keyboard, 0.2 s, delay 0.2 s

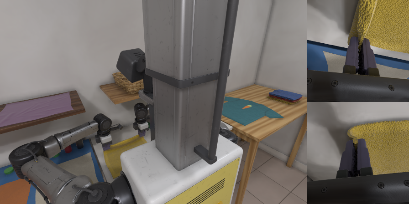R -98 605 854, -3 100 9, 50 9 -86, 5. L -293 604 738, -7 99 8, 50 10 -86, 5. Base. Camera 664, -2 41 91, 100 4 0

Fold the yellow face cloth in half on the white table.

R> d18 s33 i5 l1 x5 L> d19 r1 s32 i3 j5 x3
